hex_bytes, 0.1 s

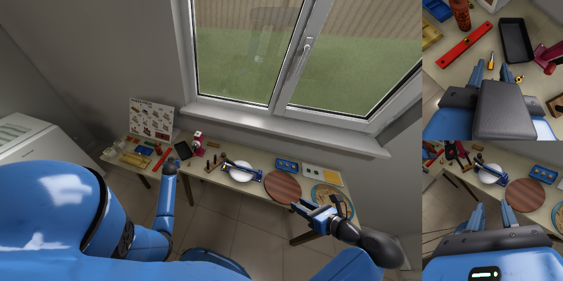R 348 579 206, -29 64 71, 92 0 38, 36. L -254 778 556, -18 65 74, 97 0 24, 38. Base. Camera 858, 0 72 69, 100 0 0

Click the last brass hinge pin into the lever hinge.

8008008008008008009D07FC7FE802800800800995800800800
